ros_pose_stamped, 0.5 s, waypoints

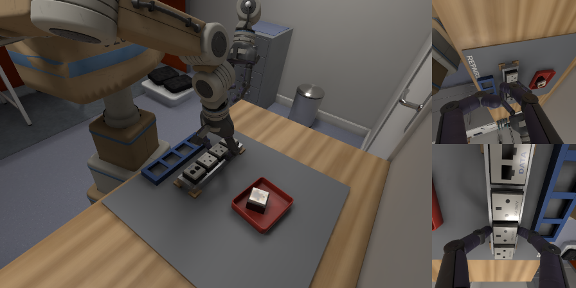R 435 -119 49, 3 20 -98, -96 26 2, 45, tips 0 -30 145, 0 32 146. L 423 26 140, 9 -48 -87, 94 -26 24, 0, tips 0 0 146, 0 -12 108. Base. Camera 585 -581 497, -25 71 -66, 93 37 6
right_pose: {position: {x: 0.4354, y: -0.1186, z: 0.0491}, orientation: {x: -0.602, y: 0.791, z: 0.072, w: 0.076}}
right_gripper: {position: 0.0449}
right_thumb: {thumb_x: 0.0000, thumb_y: -0.0296, thumb_z: 0.1448}
right_index: {index_x: 0.0000, index_y: 0.0319, index_z: 0.1460}
left_pose: {position: {x: 0.4226, y: 0.0259, z: 0.1397}, orientation: {x: 0.787, y: 0.563, z: -0.106, w: 0.227}}
left_gripper: {position: 0.0000}
left_thumb: {thumb_x: 0.0000, thumb_y: 0.0001, thumb_z: 0.1460}
left_index: {index_x: 0.0000, index_y: -0.0115, index_z: 0.1082}
base: {forward: 0.0000, left: 0.0000, turn_left: 0.000}

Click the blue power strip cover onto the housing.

right_pose: {position: {x: 0.4355, y: -0.1190, z: 0.0514}, orientation: {x: -0.602, y: 0.791, z: 0.071, w: 0.076}}
right_gripper: {position: 0.0673}
right_thumb: {thumb_x: 0.0000, thumb_y: -0.0422, thumb_z: 0.1459}
right_index: {index_x: 0.0000, index_y: 0.0415, index_z: 0.1464}
left_pose: {position: {x: 0.4226, y: 0.0258, z: 0.1396}, orientation: {x: 0.787, y: 0.563, z: -0.106, w: 0.227}}
left_thumb: {thumb_x: 0.0000, thumb_y: -0.0001, thumb_z: 0.1459}
left_index: {index_x: 0.0000, index_y: -0.0116, index_z: 0.1084}
base: {forward: 0.0001, left: 0.0000, turn_left: 0.000}
